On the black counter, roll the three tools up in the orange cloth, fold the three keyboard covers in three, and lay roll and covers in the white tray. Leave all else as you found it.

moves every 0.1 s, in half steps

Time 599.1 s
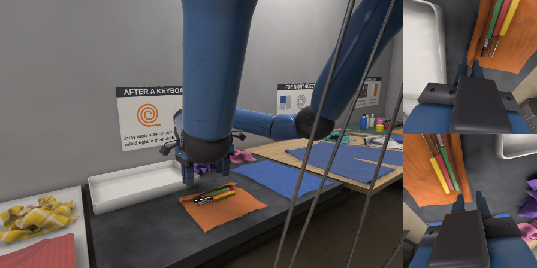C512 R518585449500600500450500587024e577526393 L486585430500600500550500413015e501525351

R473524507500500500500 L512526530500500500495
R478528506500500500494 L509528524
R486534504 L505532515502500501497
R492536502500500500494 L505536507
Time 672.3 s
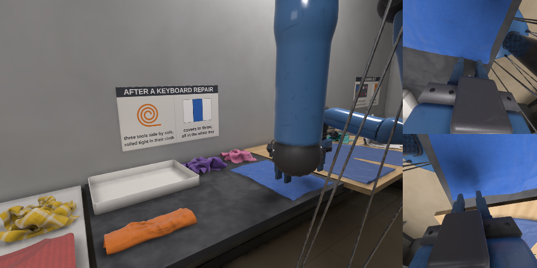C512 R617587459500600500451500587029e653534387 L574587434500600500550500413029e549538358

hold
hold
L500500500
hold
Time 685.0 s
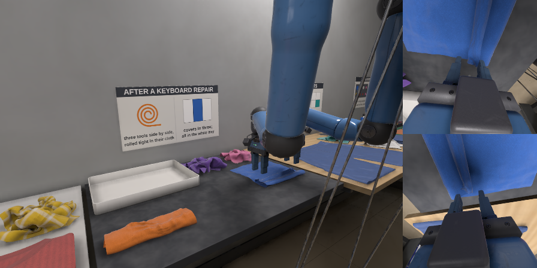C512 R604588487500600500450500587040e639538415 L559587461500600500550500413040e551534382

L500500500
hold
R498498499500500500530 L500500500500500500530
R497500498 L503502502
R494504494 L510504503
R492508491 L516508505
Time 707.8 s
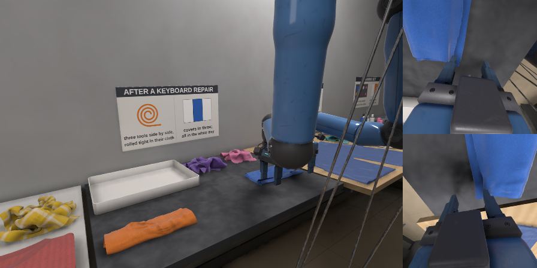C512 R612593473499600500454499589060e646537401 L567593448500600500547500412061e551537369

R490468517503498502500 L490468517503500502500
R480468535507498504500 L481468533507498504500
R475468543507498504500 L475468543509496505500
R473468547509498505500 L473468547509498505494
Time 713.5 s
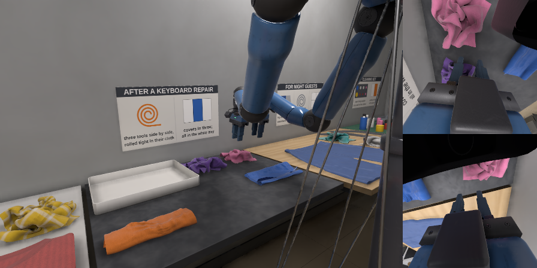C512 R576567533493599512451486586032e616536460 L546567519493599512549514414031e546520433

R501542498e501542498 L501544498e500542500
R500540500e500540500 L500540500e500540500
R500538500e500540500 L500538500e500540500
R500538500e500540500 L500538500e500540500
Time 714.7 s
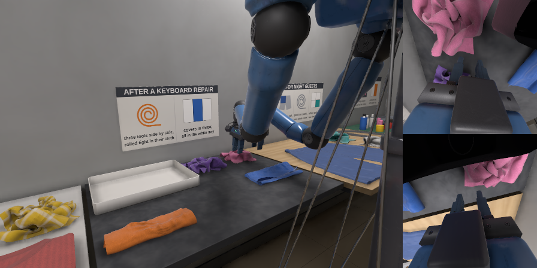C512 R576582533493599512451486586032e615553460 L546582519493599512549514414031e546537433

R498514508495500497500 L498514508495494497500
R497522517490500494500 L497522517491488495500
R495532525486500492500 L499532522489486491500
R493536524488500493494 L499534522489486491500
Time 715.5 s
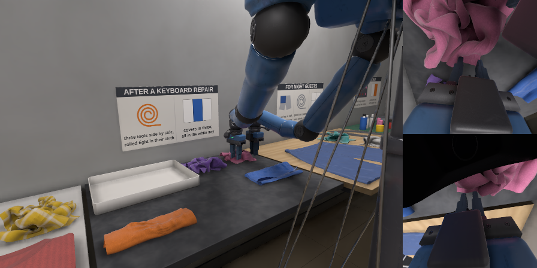C512 R574594539500600500450500587014e611546469 L546594525499600501562501421031e544521446

R500520500 L501522498
R498520499500500500497 L499520502
R498518499 L499520502
R499514502500500500497 L500516500
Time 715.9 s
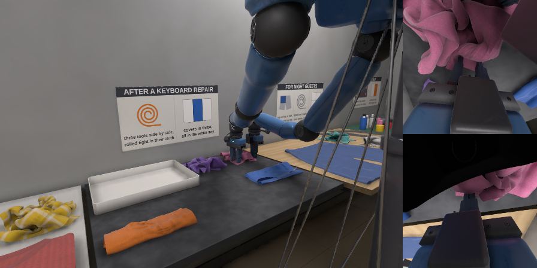C512 R574598539500600500450500587001e611547469 L546599525499600501561501421031e544519447

R500510500 L500508500
hold
hold
hold
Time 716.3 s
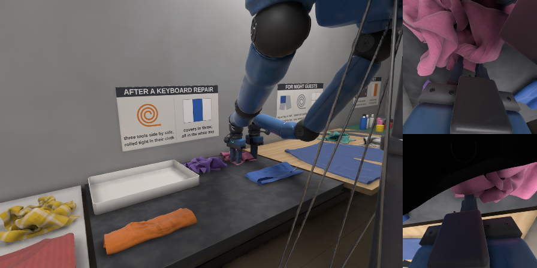C512 R574599539500600500450500587000e611546469 L546599525499600501561501421031e544517448

hold
L500508500500500500494
L497508501
hold
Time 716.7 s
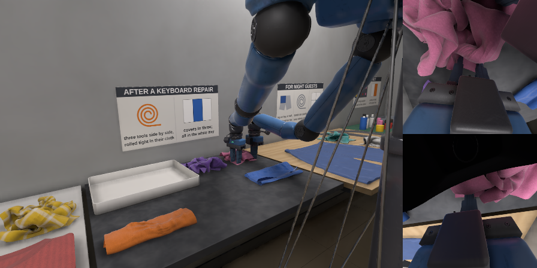C512 R574599539500600500450500587000e611547469 L546599525499600501561501421030e544516449

L496508502
L496508502500500500494
L496508502
L497508501500500500494
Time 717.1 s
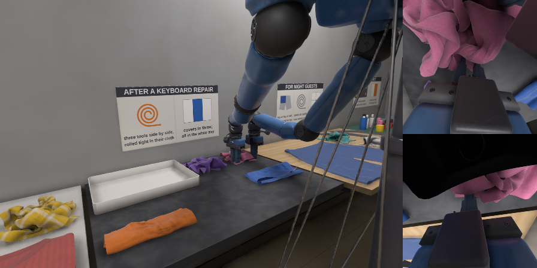C512 R574599539500600500450500587000e611547469 L545599526500600501561501421014e544513450

L497508501
L497506501500500500496
L496506500
L496506500500500500497e499484509
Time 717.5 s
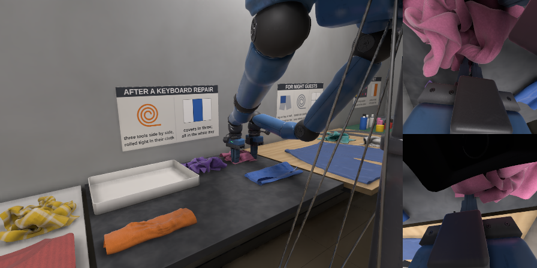C512 R574599539500600500450500587000e611547469 L545599527500600501561501421006e543512451

Le501474514
L498506496499500502497
L498506496e500494504
Le500496504
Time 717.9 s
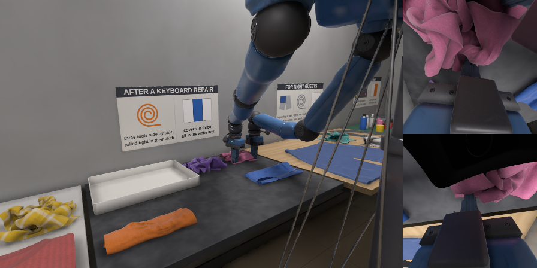C512 R574599539500600500450500587000e611546469 L544599527499600502561502421003e543508453

hold
hold
L498502496498500499504e499540481
L499496490498502499500
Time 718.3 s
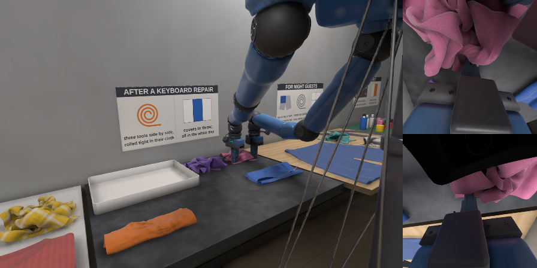C512 R574599539500600500450500587000e611547469 L544599526499600501561501421002e543511452

L498486483498504499500
L499476478498504499500
L496476472498504499500
L493482468500506500500
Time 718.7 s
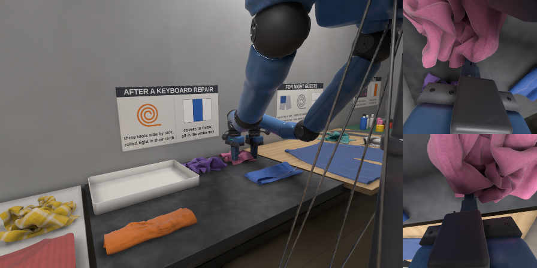C512 R574599539500600500450500587000e611547469 L543594521500600501559500419003e543526442

L491490464500506500500
L490494462497506501500
L490494462497506501500
L489494463500506500500
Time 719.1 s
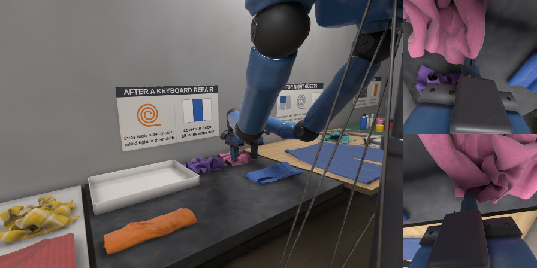C512 R574599539500600500450500587000e611547469 L541592513500600500555500416003e542536434

L487496462500506500500
L487496462
L488494465500504500500
L490494469500506500500
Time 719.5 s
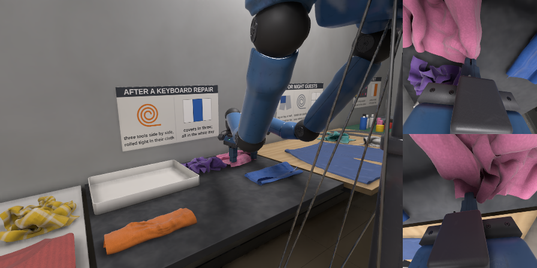C512 R574599539500600500450500587000e611547469 L539591506500600501552501415003e541543426

L493498475
L495500485498502499500
L497500494
hold
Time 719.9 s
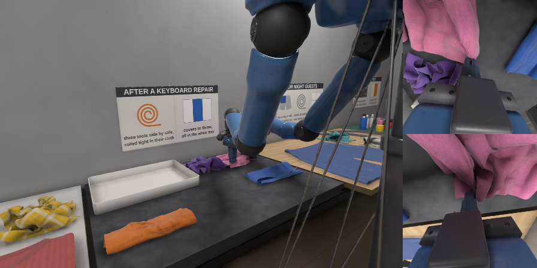C512 R574599539500600500450500587000e611547469 L538591502500600500550500414003e540545423

hold
hold
R500498500
R500492500
R499484497
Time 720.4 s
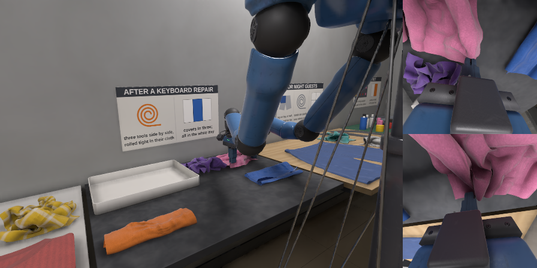C512 R574598539500600500450500587000e611547469 L538591502500600500550500414003e540545423

R499478495500498500532 L501498498
R495484493 L501498498
R492490491500496500500
R488494488502494501500
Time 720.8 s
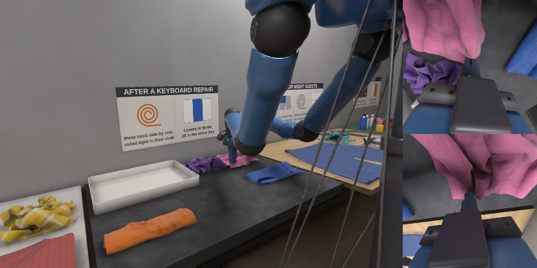C512 R572595537500600500448500585002e611547468 L538591502500600500550500414003e540545423

R486496487502494501500
R486496487500494500500
R486496487500492500500
R490496490
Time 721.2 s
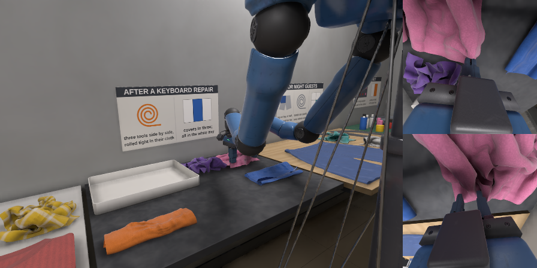C512 R569594534500600500444499583032e610548466 L538591502500600500550500414003e540545423

R492498493500496500500
hold
hold
hold
R505500496
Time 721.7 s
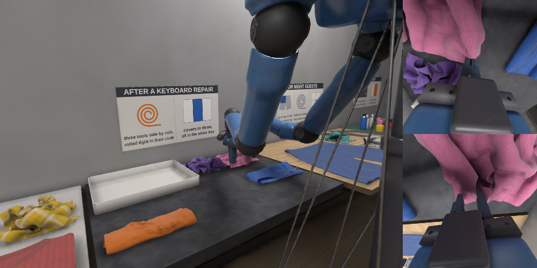C512 R569594534500600500443499582032e610548466 L538591502500600500550500414003e540545423

R507502492500502500500
R512502488500504500500
R514504487500504500500
R513506489500504500500
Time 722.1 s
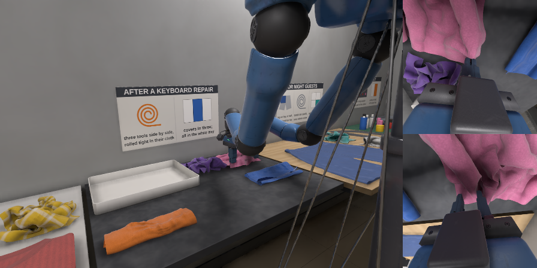C512 R571595532500600500445499583032e611550464 L538591502500600500550500414003e540545423

R509508492
R505512496
R501514498
R501514498
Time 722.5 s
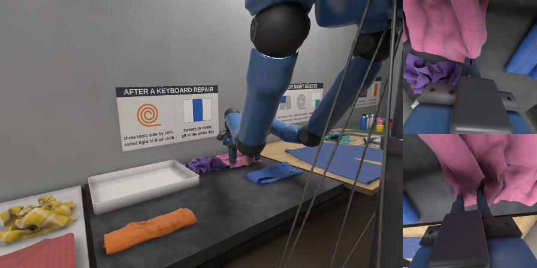C512 R572598531500600500445500584032e612551462 L538591502500600500550500414003e540545423

R500512500
R500510500
R500508500
hold
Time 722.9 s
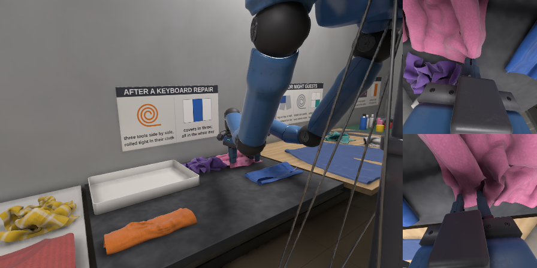C512 R572599531500600501445499584032e612551462 L538591502500600500550500414003e540545423

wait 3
R500506500500500500494
R499506502
R498506503
R498506503
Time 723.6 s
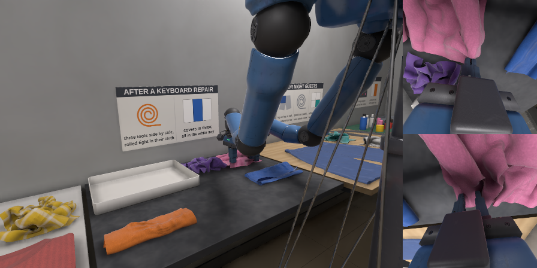C512 R572599531500600500445500584026e612550463 L538591502500600500550500414003e540545423

R498506503502500501494
R498506503
R499506502500500500494
R498506503
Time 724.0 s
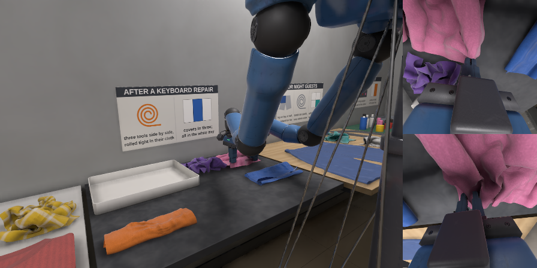C512 R572599532500600501445499584014e612550463 L538591502500600500550500414003e540545423

R498506503500500500495
R498506503
R498506503500500500497
hold
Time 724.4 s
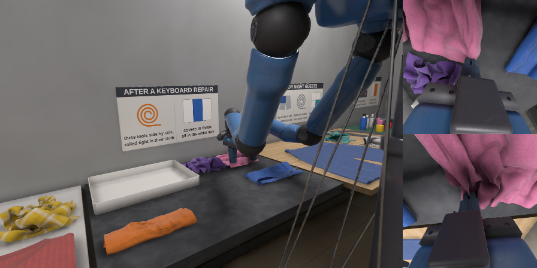C512 R571599532500600501445500584004e611550464 L538591502500600500550500414003e540545423

R499506502500500500497
R498506503
R498506503
hold
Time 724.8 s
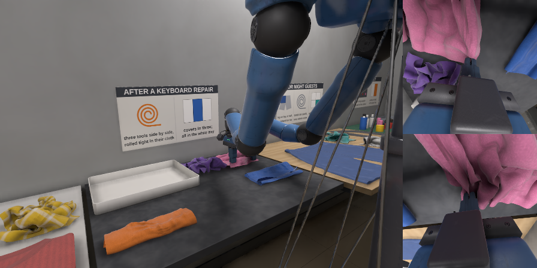C512 R571599533500600500445500584002e611549464 L538591502500600500550500414003e540545423

R499506502
R499506502502502501504
hold
R500506500500500500500
hold
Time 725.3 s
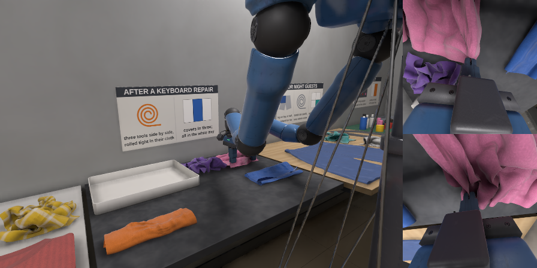C512 R571599533500600501446499584002e611549464 L538591502500600500550500414003e540545423

hold
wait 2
R503498499 L500496500502502501500
R508488498502502501500 L500492500
R516472496503504502500 L500486500503500502500
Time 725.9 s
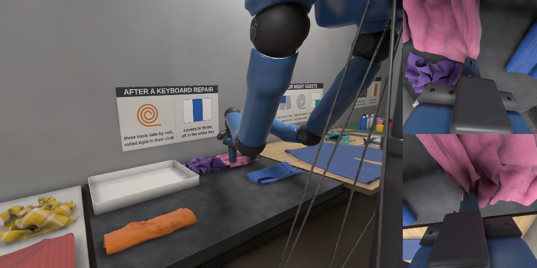C512 R572597533499600502446498584002e612550463 L538590502500600501550501413003e540546423

R523458492505506503500 L498478499507500504500
R524450491507506504500 L499472497508500507500
R522446490509504505500 L500468496508500507500
R520446489510502506500 L502464497510500506500
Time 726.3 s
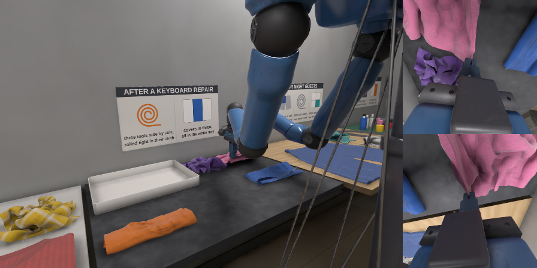C512 R577586531495600508450491586002e615553460 L538583501495600508550509414003e541547421

R520448489512502507500 L500460496514500508500
R519448488516502509500 L501456494516500509500
R517446487516500509500 L502454492516500509500
R519446488516500509500 L501454491515500511500
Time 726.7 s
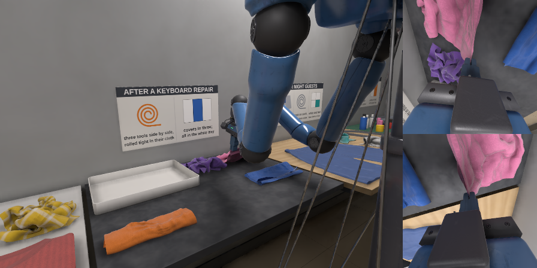C512 R581574528488597519451477584002e619556455 L538573500489597520548523416003e543550417

R518452489514500508500 L501458491515500511500
R513464494511500504500 L499470495509500508500
R511478497508502502500 L496482495504498505500
R506490501 L495492497502498504500
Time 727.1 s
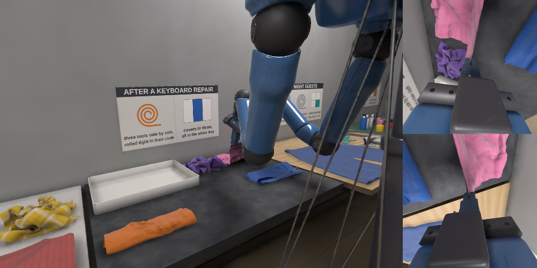C512 R583567526484595526452469582002e621557452 L539567499486595527547531418003e544551415

hold
hold
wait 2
R503494502 L495498497
R503484502e500484500 L495486497e500484500
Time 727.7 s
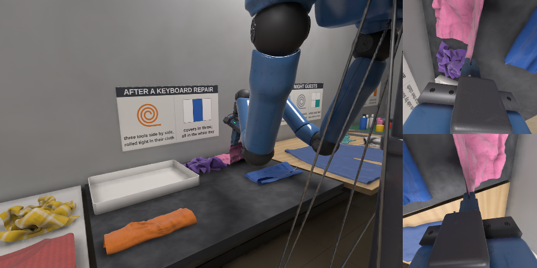C512 R583567526484595526452469582002e621557452 L539566500485595528547531418003e544551414

R504472505e501468498 L495474497e500468500
R504462505e500460500 L495464497e500458500
R503452502e498458503 L495456497e500458504
R503450502e497458505 L495452497e499456506
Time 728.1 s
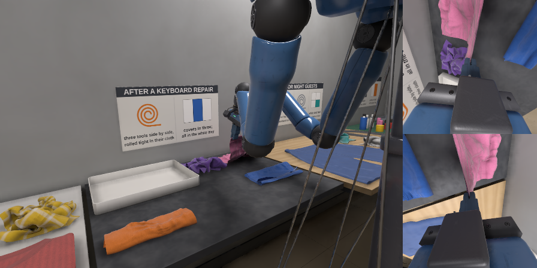C512 R583558526484595526452469582002e621549452 L539558500485595528547531418003e544543415

R502454504e500458504 L494454499e500458504
R502458504e499460502 L494460499e499458502
R502458504e500460500 L494462499e499460502
R505462503e501460498 L495464497e500460500
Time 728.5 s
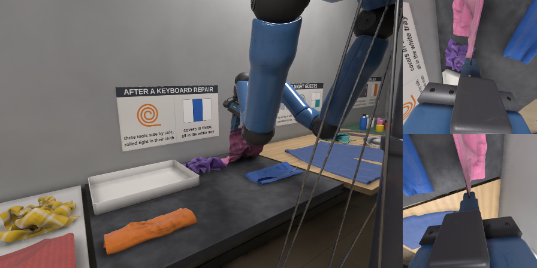C512 R583548526484595526452469582002e621540453 L539548500485595528547531418003e544534415

R505462503e501460498 L495464497e500460500
R502460504e500460500 L495462497e500460500
R502460504e500460500 L494462499e499460502
R502462504e500460500 L494462499e499460502
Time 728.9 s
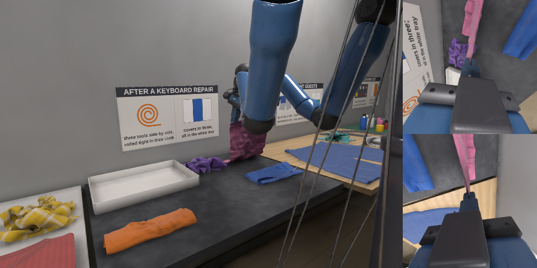C512 R583539526484595526452469582002e621531453 L539539499485595528547531418003e544525415

R502460504e500460500 L494462499e499460502
R504460505e500460500 L495462497e500460500
R505460503e502460501 L495462497e500460500
R503462502e500460500 L495464497e500460500
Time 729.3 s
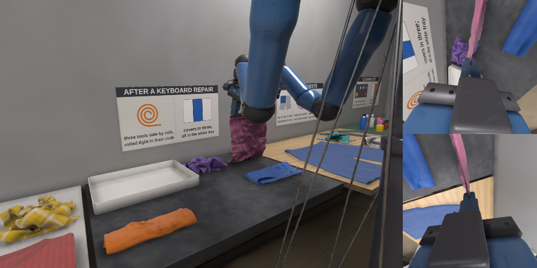C512 R583530526484595526452469582002e621522453 L539530499485595528547531418003e544516415

R502464504e501462498 L494468499e498460499
R502472504e503464495 L494476499e500462496
R503486502e503478495 L495486497e499476497
hold
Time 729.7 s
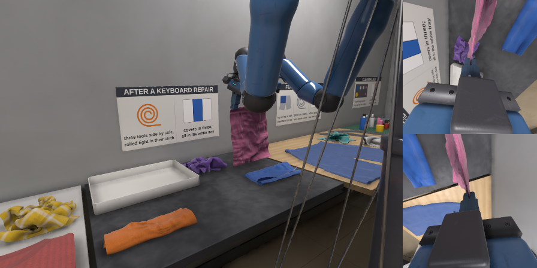C512 R583525526484595526452469582002e621514452 L539524500485595528547531418003e544508414

R504500505
hold
hold
hold
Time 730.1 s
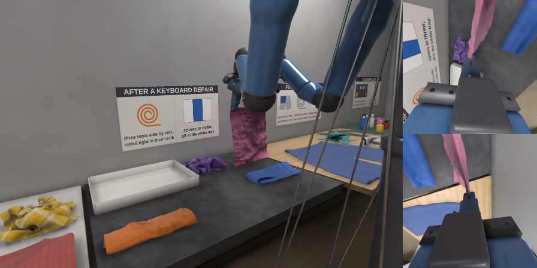C512 R583525526484595526452470582002e621515452 L539524500485595528547531418003e544509414

hold
R503492499504500500500 L491494495501500503500
R500482496508500502500 L491486492503498506500
R499470490511502504500 L488474484508498509500
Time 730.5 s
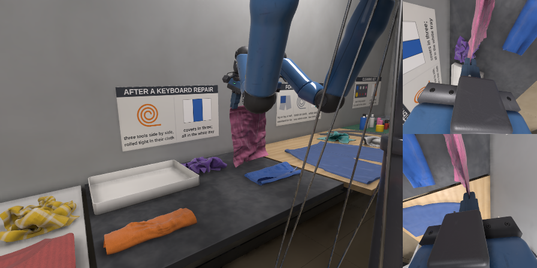C512 R583524525483595528452468582002e621515451 L539523499485594529547533418003e544509413

R497458485517502507500 L487460479512498512500
R496450479520500509500 L482452476515498514500
R492446474522500510500 L478450471517498515500
R482454471520502509500 L471456467515498514500
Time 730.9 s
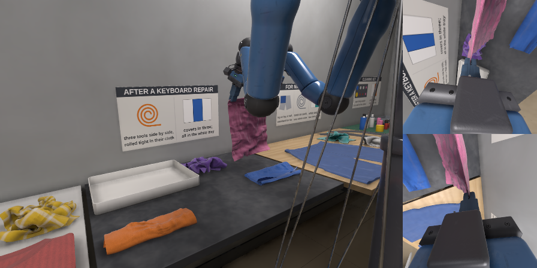C512 R580513520476588541455452576002e623517446 L536513494477588541544547423003e545511409

R474464469516502509500 L461466463512498512500
R465478465510502506500 L451478460511498509500
R457488463510502503500 L447488455508498507500
R453492461508502502500 L442494452505496507500
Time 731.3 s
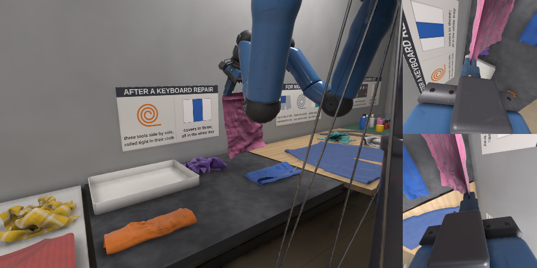C512 R572507512471582549459443571002e622518440 L528507486473583549541556428003e543515401

R454492459508502502500 L442494452505496507500
R459494462508500502500 L448494458503498506500
R467496469 L456496465503498506500
R476498481503502502500 L467498474
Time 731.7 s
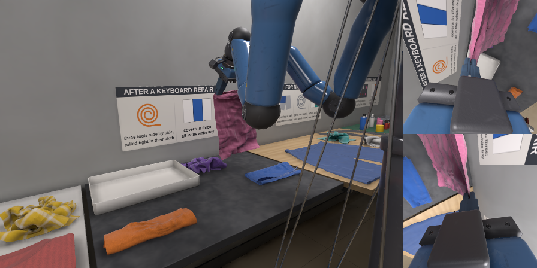C512 R563506503469579552459439568002e621518436 L518505477470580553539561431003e540517393

R487498490 L477500484501498503500
R497500498 L486500492
hold
hold
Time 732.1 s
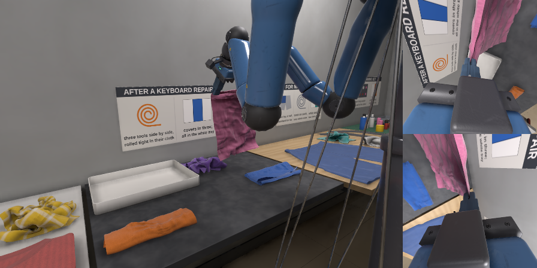C512 R560506501468579553460438568002e620518436 L516505475470579553539561431003e540518390

hold
hold
hold
hold
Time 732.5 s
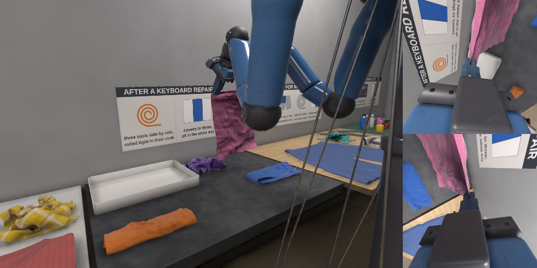C512 R560506501468579553460438568002e620518436 L516505475470579553539561431003e540518390

hold
hold
hold
hold
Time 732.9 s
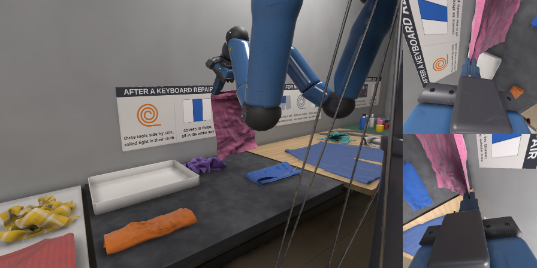C512 R560506501468579553460438568002e620518436 L516505475470579553539561431003e540518390

hold
R503500506 L492500502
R505500512 L493500508
R505502519503502499500 L495502513
R507502527 L495500520
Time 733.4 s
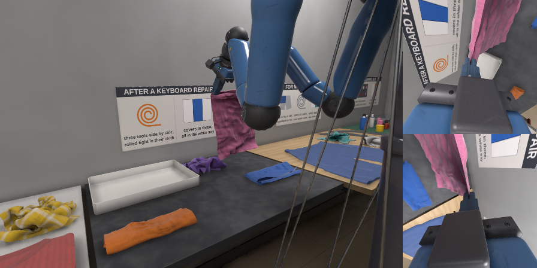C512 R560505502468579553461438568002e620518436 L516505477470579553539561431003e539518392

R507502536 L496498530501498503500
R506502545503502499500 L496500539
R507502552 L496500546501496505500
R507502560504502500500 L495498553
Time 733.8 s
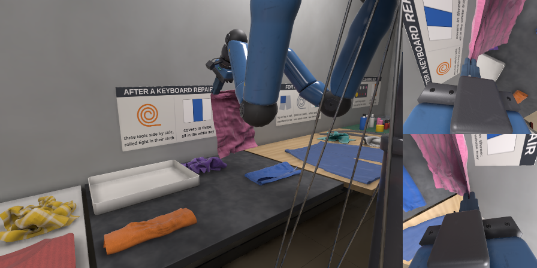C512 R561506511468578554461437567002e619517440 L516505486469578554539563432003e539516398

R508502562 L496498555502498504500
R508500562504502500500 L497498556
R508500562 L497498556502498504500
R507500564504502500500 L497496556
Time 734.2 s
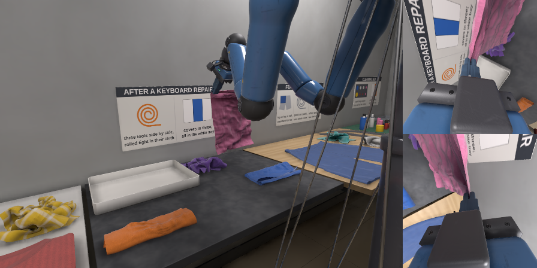C512 R561506524467576556462435566002e617516446 L517504498468576556538564434003e540513406

R507502564504502500500 L497496556502498504500
R508502562 L497498556
R508502562504502500500 L497498556502498504500
R508502562 L497498556
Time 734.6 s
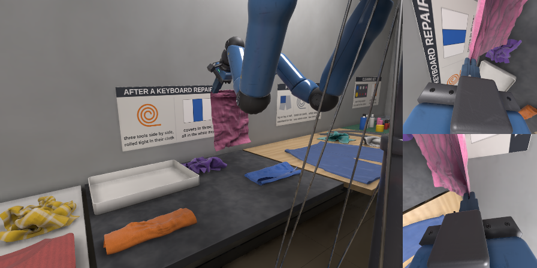C512 R562506537466574557462433564002e616513452 L517504511467575557537566435003e540508414

R508502562504502500500 L496498555502498504500
R508500562 L496496555
R508500562504502500500 L497496556502498504500
R508502562 L497496556502498504500
